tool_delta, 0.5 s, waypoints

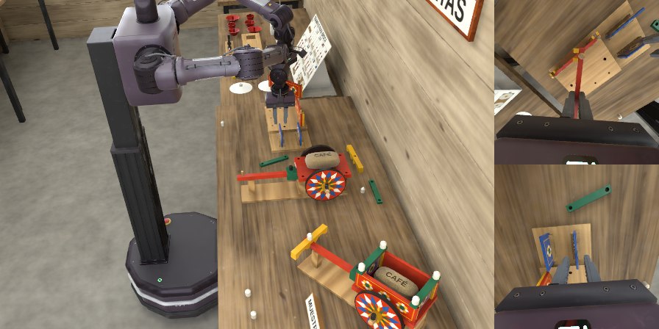R 78 1039 1593, 0 100 0, -100 0 -6, 28. L 107 969 1791, 0 100 0, -66 0 -75, 7. Base. Camera 1153, -3 62 78, 100 5 0

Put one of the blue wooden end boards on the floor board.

R502498544500499500500 L500500500500500500494 B500500500
